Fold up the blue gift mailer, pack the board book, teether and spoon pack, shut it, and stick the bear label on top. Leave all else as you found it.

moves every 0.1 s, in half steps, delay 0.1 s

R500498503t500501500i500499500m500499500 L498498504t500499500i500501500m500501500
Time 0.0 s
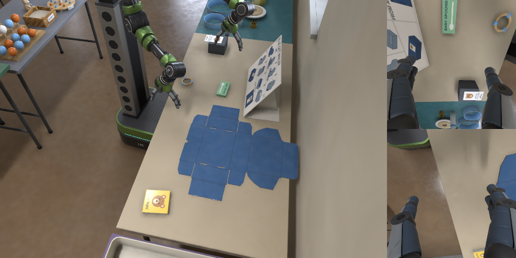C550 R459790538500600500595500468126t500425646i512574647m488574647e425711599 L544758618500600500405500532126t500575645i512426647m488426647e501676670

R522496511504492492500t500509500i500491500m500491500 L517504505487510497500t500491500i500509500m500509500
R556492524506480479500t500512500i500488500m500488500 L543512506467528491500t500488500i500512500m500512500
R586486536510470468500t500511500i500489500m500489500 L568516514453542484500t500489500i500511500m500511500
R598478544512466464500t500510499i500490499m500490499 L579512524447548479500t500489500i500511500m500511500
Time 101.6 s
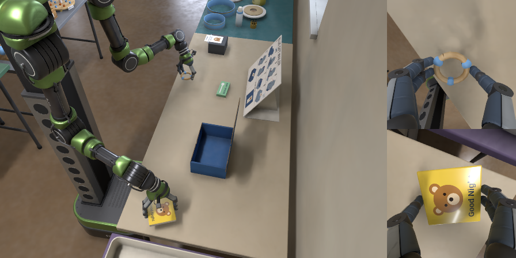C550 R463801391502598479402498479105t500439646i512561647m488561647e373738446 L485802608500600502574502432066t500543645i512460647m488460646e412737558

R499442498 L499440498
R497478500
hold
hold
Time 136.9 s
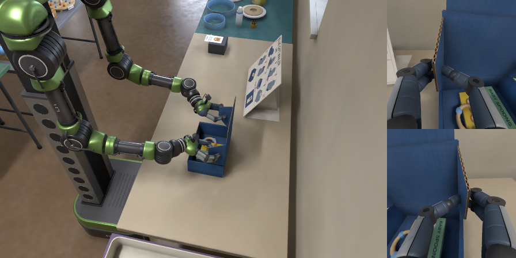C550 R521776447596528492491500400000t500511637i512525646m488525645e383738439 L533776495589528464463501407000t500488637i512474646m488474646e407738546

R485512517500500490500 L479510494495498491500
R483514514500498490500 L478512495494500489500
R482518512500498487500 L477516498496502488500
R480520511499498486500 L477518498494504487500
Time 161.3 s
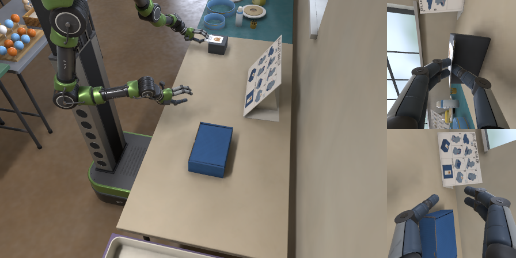C550 R488768526588531535536407490048t500467646i512532646m488532646e360733492 L516797698596509474492600502000t500507646i512492648m488491647e435724649

Lt500493496i500507497m500503498
Lt500482490i500515493m500511494
Lt500473484i500522489m500518490
Lt500472482i500523488m500520489
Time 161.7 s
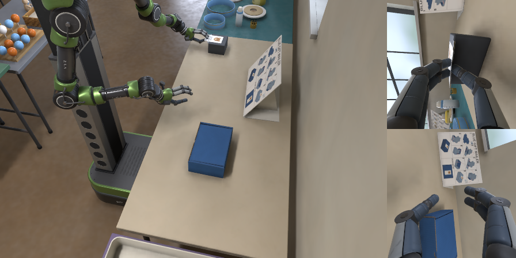C550 R488768526588531535536407490048t500467646i512532646m488532646e360733492 L516797698596509474492600502000t500506645i512493647m488492646e435724649

L491496502t500474483
L483492504t500475484i500523488
L463486509
L446478513
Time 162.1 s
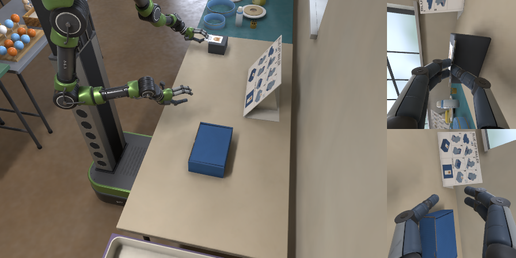C550 R488768526588531535536407490048t500467646i512532646m488532646e360733492 L515797699596509474492600502000t500504644i512493646m488493646e435725648

L437468515
L434454514
L439440513
L448428512
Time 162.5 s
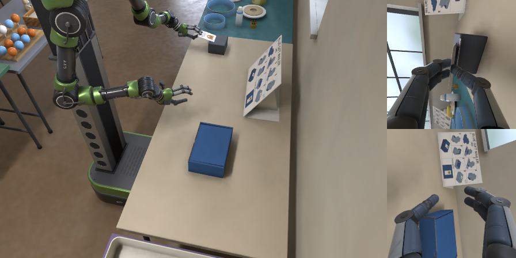C550 R488768526588531535536407490048t500467646i512532646m488532646e360733492 L504791702596509474491600502000t500504644i512493646m488493646e428728644

L461418509
L475410504
L488422502
L494452499
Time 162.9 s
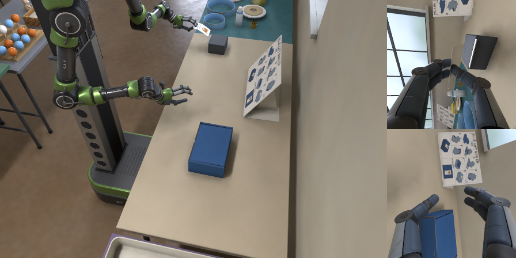C550 R488768526588531535536407490048t500467646i512532646m488532646e360733491 L498776703596509474491600502000t500504644i512493646m488493646e424732637

hold
L499496498
hold
hold
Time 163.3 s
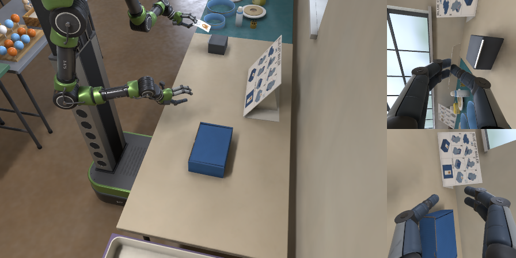C550 R488768526588531535536407490048t500467646i512532646m488532646e360733491 L497772703596509474491600502000t500504644i512493646m488493646e423732636

hold
R513486484513514507500 L533500458490502503500
R525472470527528517500 L564502417481506508500
R534462460536536522500 L585504385473508511500
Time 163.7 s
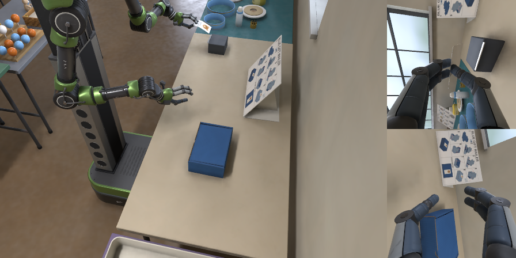C550 R489767525589531533538409484048t500467646i512532646m488532646e360733492 L500773700596509473491600499000t500504644i512493646m488493646e424732635

R536460455537538524500 L584502378473510514500
R533460455539538525500 L579502375475510517500
R528460455539538525500 L575500373478512520500
R524460453537538527500 L571500371479514522500
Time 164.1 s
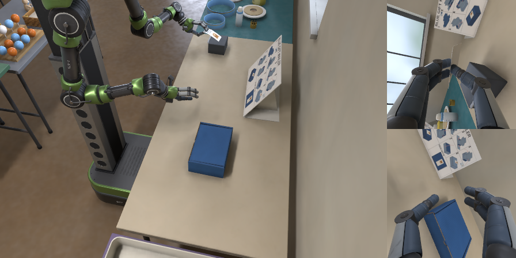C550 R496760517590539519544423454048t500467646i512532646m488532646e367735495 L516774678593513466480597484000t500504644i512493646m488493646e426735626

R521462452537538527500 L567500369480516524500
R518464452537538527500 L562500367486516527500
R517464451535536528500 L558500365490518529500t500476485i500523488m500521489
R514466450535536528500 L557498364494518531500
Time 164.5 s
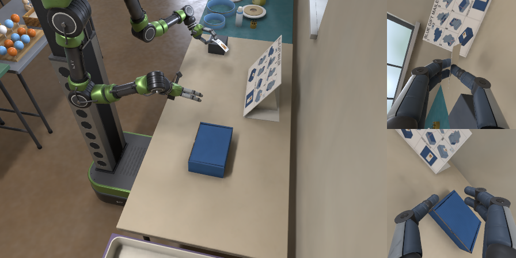C550 R500754508585551509541444428048t500467646i512532646m488532646e375737497 L528774654586524456463590476000t500504644i512493646m488493646e428736620

R511468447534536529500 L554498364497518531500
R510472446535538531500 L551498363501518533500
R509474444534538532500 L547498361505518532500
R509478444534536532500 L547496361511518532500
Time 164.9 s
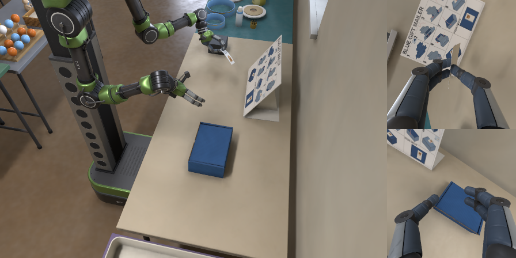C550 R502749500577564504532466412048t500467646i512532646m488532646e385738497 L537775632576537447446581479000t500504644i512493646m488493646e433736616

R509480444534536532500 L546494360515518531500
R512486442534536532500 L545490358521518529500
R513492440534536532500 L544488357526516525500
R518498439535534534500 L541484356528512521500
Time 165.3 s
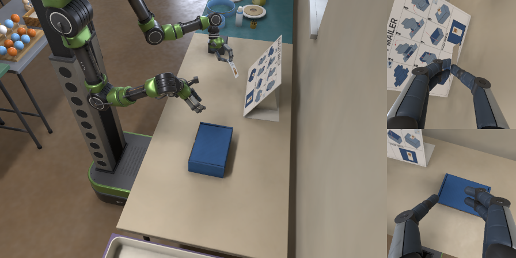C550 R504746488561579503512494401048t500467646i512532646m488532646e396738494 L547774603559559444427568495000t500504644i512493646m488493646e442734612

R522504438536532532500 L538482356531510519500
R531514436538532531500 L535478356534508514500
R537524434540532530500 L534474354536506507500
R542536430543530527500 L528472354537502501500
